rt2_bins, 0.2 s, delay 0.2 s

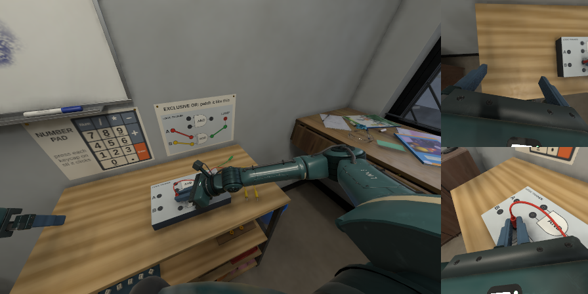R 463 -27 847, 41 76 -50, 88 -47 0, 11. L 430 296 961, 48 -13 -87, -27 -96 0, 110. Base. Camera 108 -34 1290, 75 -32 -58, -39 -92 0

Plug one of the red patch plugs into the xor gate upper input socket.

0 128 128 129 128 128 128 254 128 128 128 128 128 128 0 128 128 128
